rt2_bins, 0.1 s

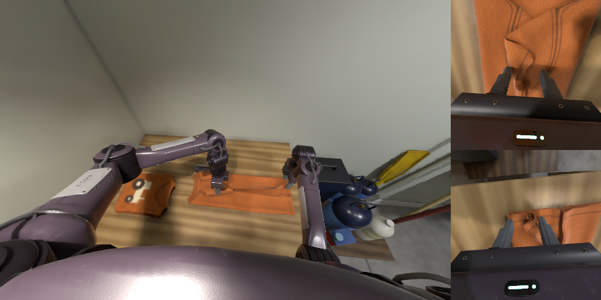R 487 -268 467, -10 0 -99, -99 0 10, 43. L 431 65 475, -10 0 -99, 99 0 -10, 50. Base. Head 5 52. Camera 132 6 1153, 61 5 -79, 9 -100 0

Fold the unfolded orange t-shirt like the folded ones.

0 127 128 128 127 133 128 154 129 131 128 129 133 128 139 128 128 128 128 128
